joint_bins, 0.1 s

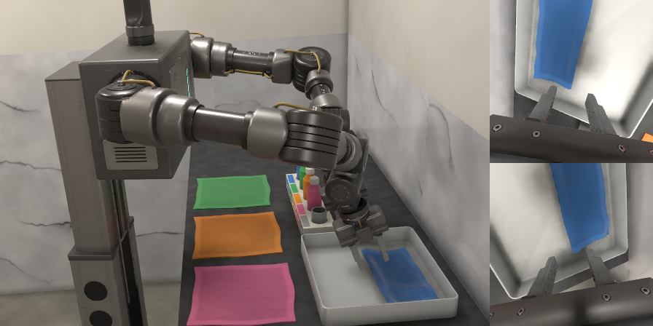R joints 89 22 -116 97 -56 -22 65, 574 -158 123, 33 5 -94, 93 13 33, 48. L joints 85 -1 -110 85 -71 -22 95, 548 17 124, 32 4 -95, -94 -13 -33, 48. Torso joints 837. Base. Camera 415 -1339 855, -10 92 -38, 100 8 -5

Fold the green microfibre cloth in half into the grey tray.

130 127 129 127 124 134 129 111 132 128 127 129 130 135 128 110 128 128 128 128
